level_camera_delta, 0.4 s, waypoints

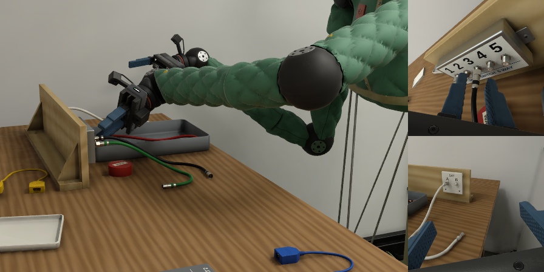R -188 318 1987, -80 7 -60, -59 -26 76, 110. L -224 359 1416, -55 34 -76, -22 82 53, 24. Camera 452, 0 25 97, 100 0 0

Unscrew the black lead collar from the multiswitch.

R501500500500500500500 L486511479490500495500
